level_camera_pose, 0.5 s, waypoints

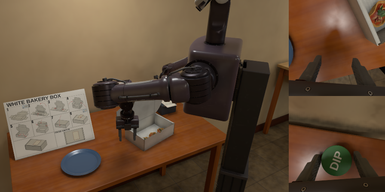R 116 853 1680, -24 94 25, 73 0 69, 66. L -70 755 1033, 0 100 0, 99 0 13, 60. Base. Camera 876, 1 44 90, 100 -2 0
R529713670476594525573500569066 L482689508500600500599500513060 B500500500

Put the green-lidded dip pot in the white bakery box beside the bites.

R529714670476594525573500568063
